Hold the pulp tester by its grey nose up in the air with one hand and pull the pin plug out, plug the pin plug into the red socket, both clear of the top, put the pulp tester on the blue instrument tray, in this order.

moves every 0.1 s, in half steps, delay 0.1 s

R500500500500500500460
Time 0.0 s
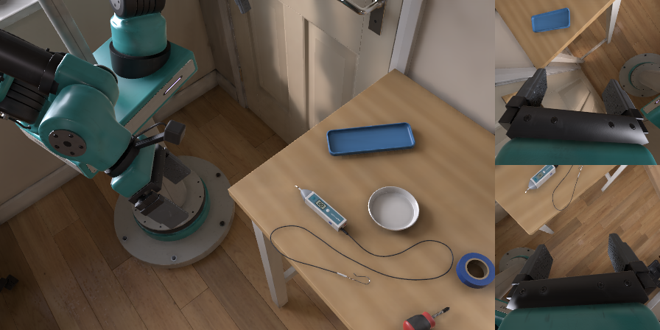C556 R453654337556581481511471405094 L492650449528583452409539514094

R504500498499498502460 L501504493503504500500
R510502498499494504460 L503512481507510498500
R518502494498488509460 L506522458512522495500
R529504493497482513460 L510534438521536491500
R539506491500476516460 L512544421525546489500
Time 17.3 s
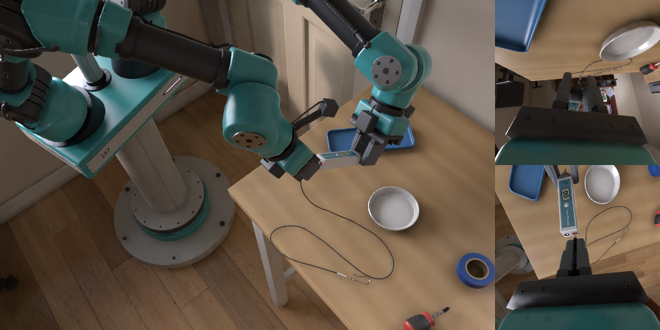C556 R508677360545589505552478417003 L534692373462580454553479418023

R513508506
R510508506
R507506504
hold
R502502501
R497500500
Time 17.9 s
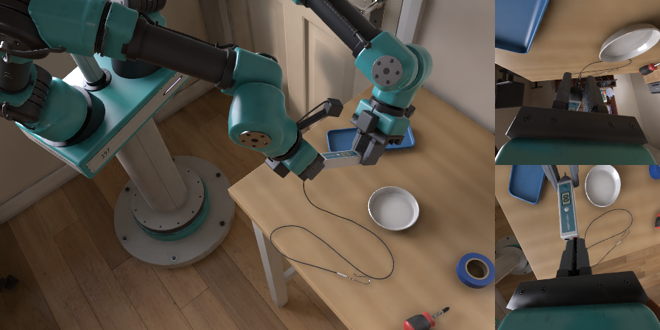C556 R509678361545589505552478417003 L534692373462580454553479418023

R494498498
R495498496
R497498497
hold
hold
R498498499500500500514
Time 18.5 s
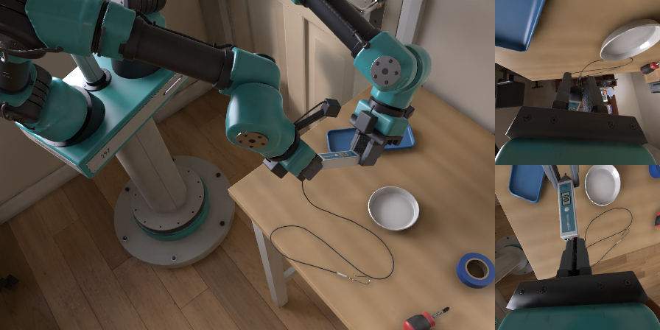C556 R508677360545589505552478417003 L533692373461580454553478418023

hold
hold
hold
R494498498
R485492493
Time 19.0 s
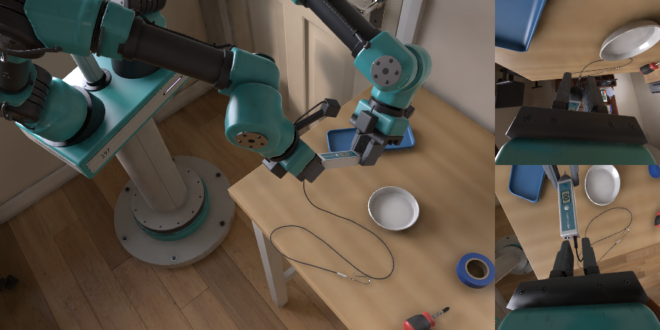C556 R508677360545589505552478417017 L533692373462580454553479418023

R473484488
R466480484
R457474482
R446472483
R435468487 L505500504501502498500
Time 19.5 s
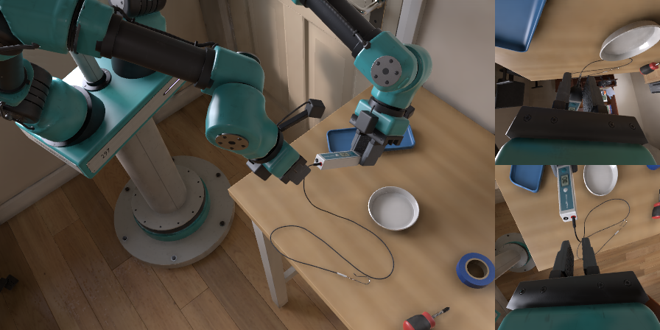C556 R500673357545589505552478417017 L533692373461580454553479418023

R422466490500500500500 L512502513505508494500
R417464493 L525506526512514486500
R419464494 L540508539517520480500
R426468495 L549510547521526476500
R441476495 L552512549523528472500
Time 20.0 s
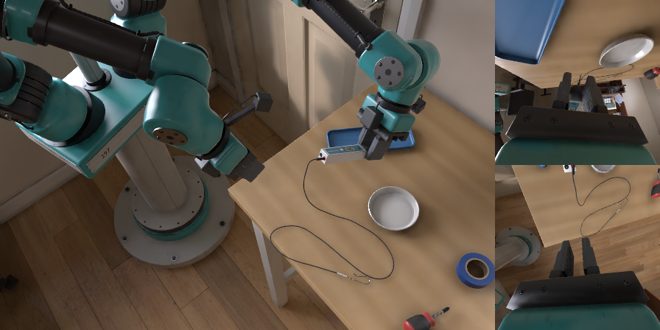C556 R479663355546589505551478417017 L539693378465587464542481411023

R463486497 L551514551523528472500
R484494500 L551516551523526472500
L548522546521524476500
L543532539519524477500
R501500498 L535534532515518482500
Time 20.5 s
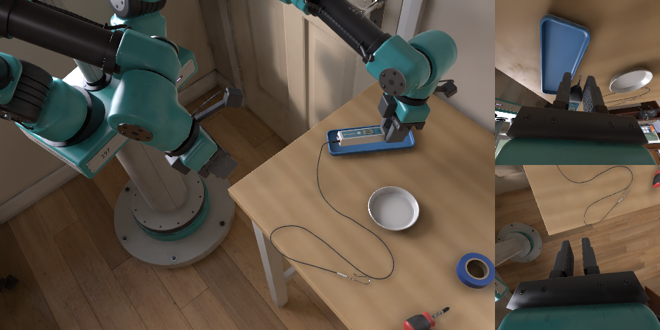C556 R471660354546589505552478417017 L553698392483598490515492401023

L525528523510512488500
L514516514506508492500
L505506504
hold
hold
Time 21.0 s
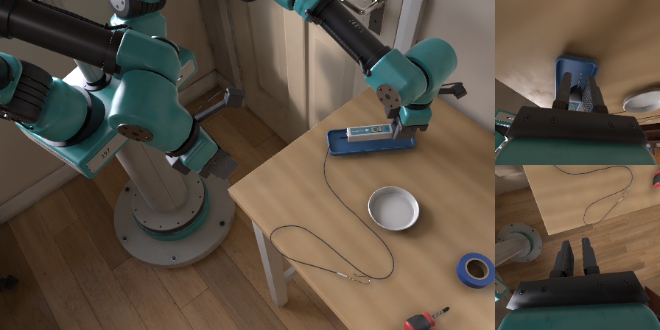C556 R471660354545589505552478417017 L559703397493600500503500400023

hold
L495506503500498500500
L489514507
L490518505500498500500
L496518502
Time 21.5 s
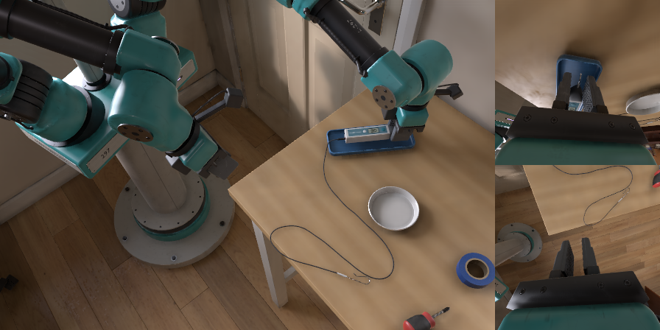C556 R471660354545589505552478417017 L558706398494600500505500400023

L497516500500498503500
L499512502
L500508500500500500500
hold
hold
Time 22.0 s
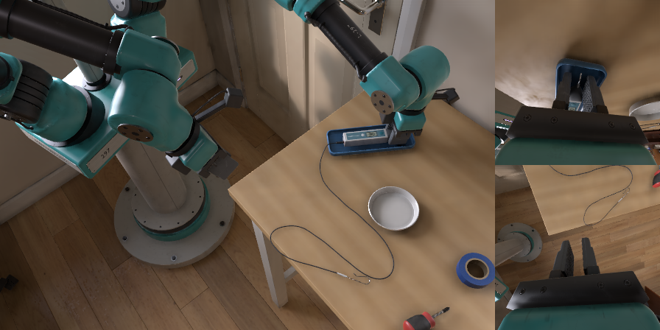C556 R471660354545589505552478417017 L558709398493600500505500400023

hold
L500500500500500500510
L500500500500500500507
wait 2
L500496500
L500486500
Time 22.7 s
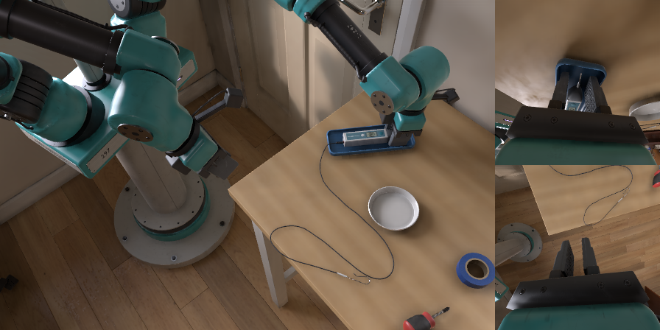C556 R471660354545589505552478417017 L558709398493600500505500400030

L498474499498500499500
L498462499
L493454499496500492500
L487454500492498485500
L481456497487498478500
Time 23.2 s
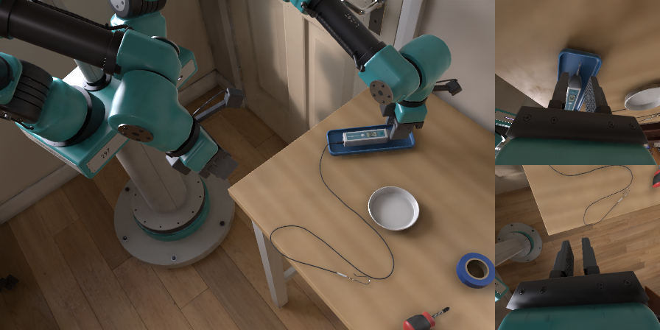C556 R471660354545589505552478417017 L557701398496600498505498400030

R500500500 L477460496485498474500
L473456495483498470500
L474460497483498470500
L474458497482500472500
L476460498484500473500
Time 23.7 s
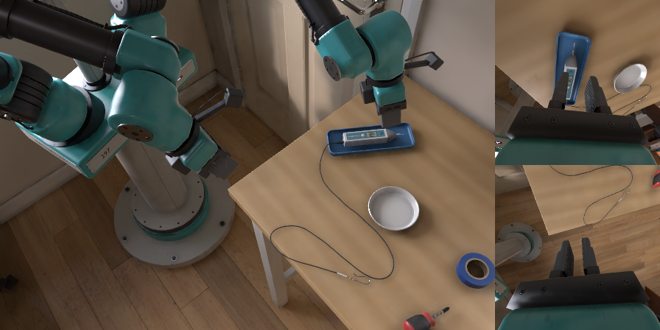C556 R471660354545589505552478417017 L550689397520597483505482402030

L479464498485498477500
L483474496490498484500
L488484498493500489500
hold
hold
